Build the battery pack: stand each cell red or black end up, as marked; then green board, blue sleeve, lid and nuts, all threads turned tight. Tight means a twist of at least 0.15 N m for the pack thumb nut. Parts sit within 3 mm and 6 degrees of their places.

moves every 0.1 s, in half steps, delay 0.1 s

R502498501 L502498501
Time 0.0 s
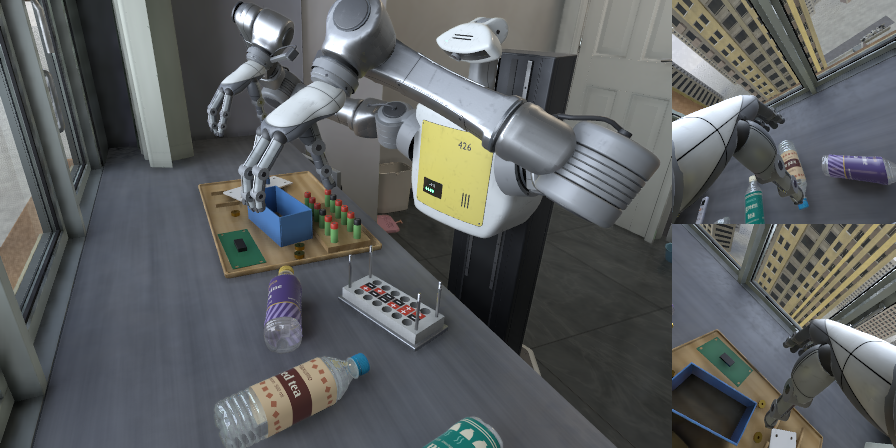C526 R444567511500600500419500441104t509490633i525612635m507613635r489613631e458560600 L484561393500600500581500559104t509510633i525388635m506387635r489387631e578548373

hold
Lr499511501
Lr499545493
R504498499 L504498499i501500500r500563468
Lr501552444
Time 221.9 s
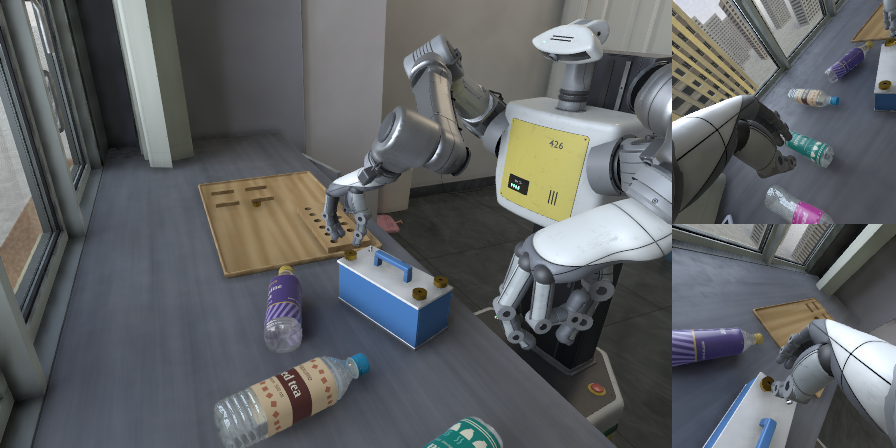C526 R504599433500600501426500567029t515528634i526573635m507573635r489543571e552532498 L552575334500600501600500498023t515469634i526430635m507429636r489457571e649552372

R454510591500464500500
R452516590500464500500e450462596
R452516590500464500500e456470597
R451516592500462500500e456478601
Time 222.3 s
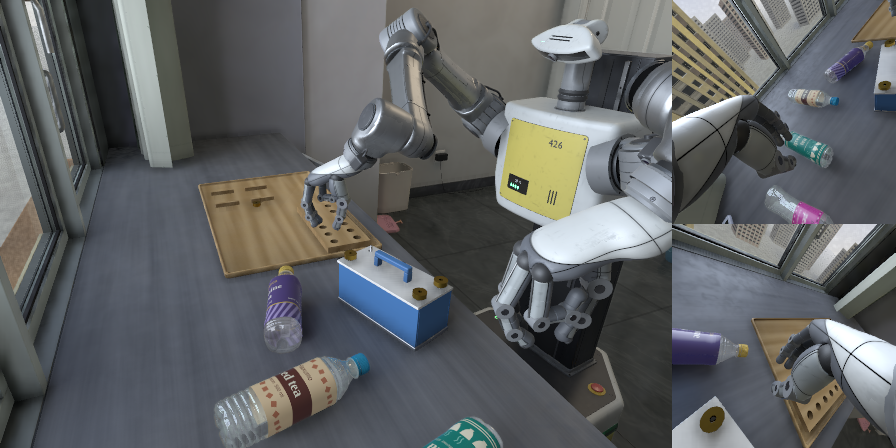C526 R493601452500600501411499545029t515528634i526573635m507573635r489543571e541519519 L552575334500600500600500498023t515469634i526430635m507429636r489457571e649552372

R451516592498462500500e457488604
R452516590498464500500e461496604
R454516591500464500500e463504605
R452516590500462500500e461518613
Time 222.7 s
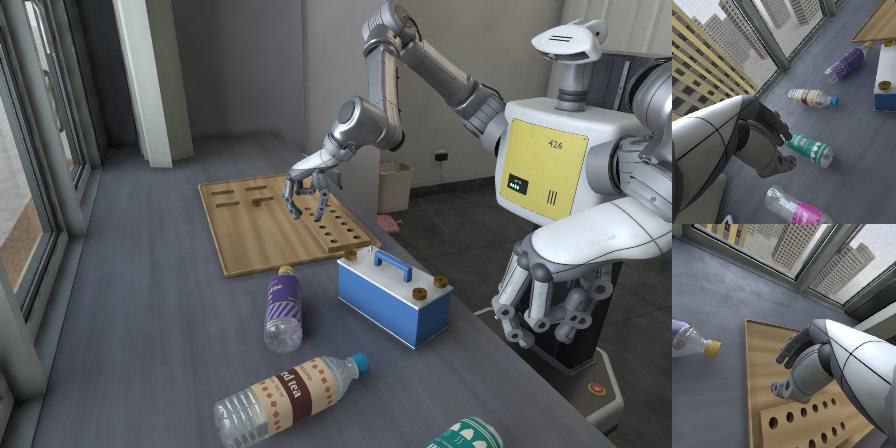C526 R483605471500600500402500519029t515528634i526573635m507573635r489543571e532515542 L552575334500600500600500498023t515469634i526430635m507429636r489457571e649552372

R451518592500462498500e456538622
R451518592500464500500
R451516592498464500500e472550623
R452516590498464500500e481554619
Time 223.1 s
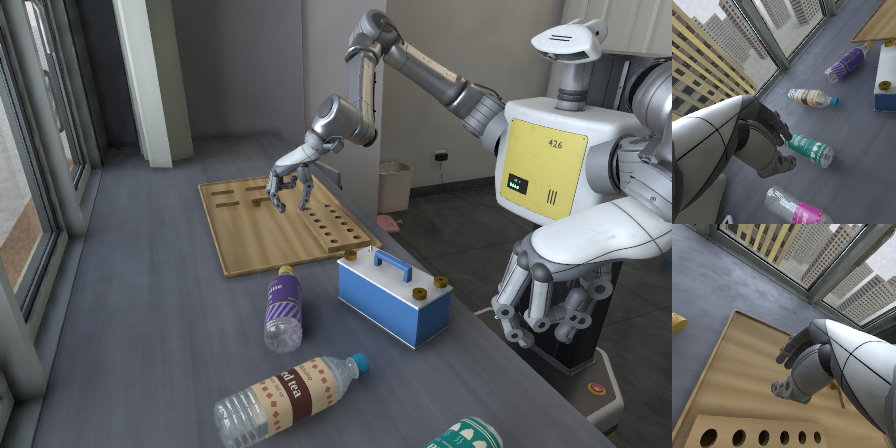C526 R472609490500600501400500491029t515528634i526573635m507573635r489543571e525520568 L552575334500600500600500498023t515469634i526430635m507429636r489457571e649552372

R449516592498464500500e493546607
R450516590500462500500e502540594
R452516590500462500500e505546589
R451516592498464500500
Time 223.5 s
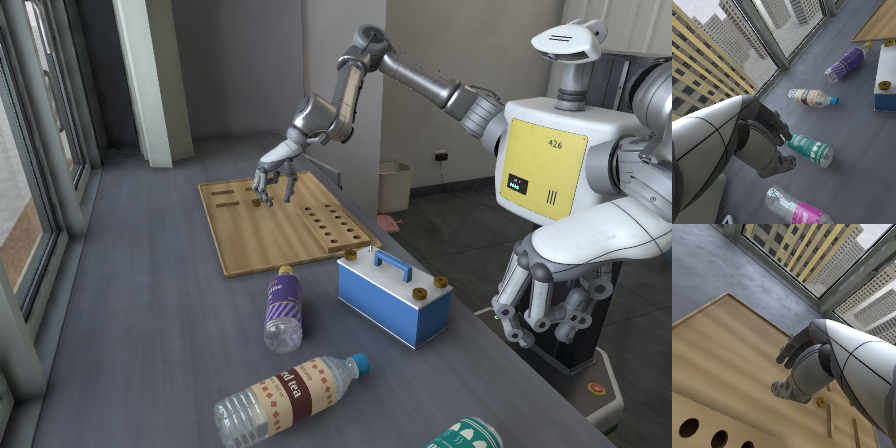C526 R461612509500600501407500463029t515528634i526573635m507573635r489543571e523530592 L552575334500600500600500498023t515469634i526430635m507429636r489457571e649552372

R451516592498464500500
R452516590500462502500
R452516588500462502500
R455514583500466500500
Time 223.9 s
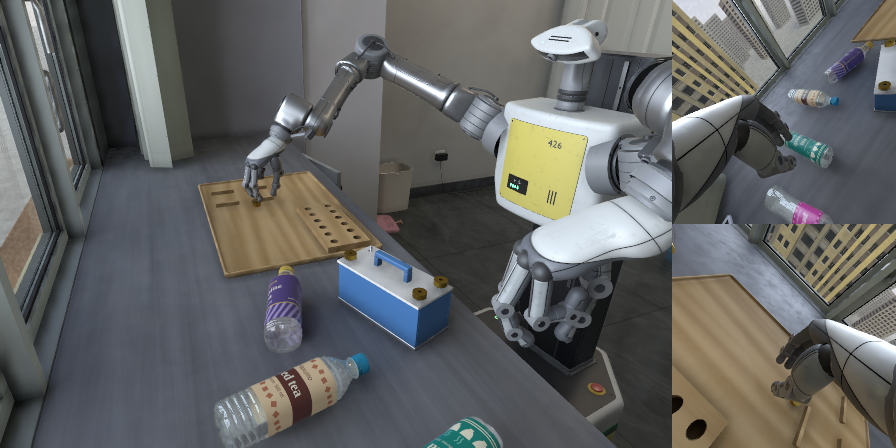C526 R451616528500600500420500439029t515528634i526573635m507573635r489543571e526537607 L552575334500600500600500498023t515469634i526430635m507429636r489457571e649553372

R462514570502470500500
R477518546502480500500e490520500
R489520524500490500500
hold
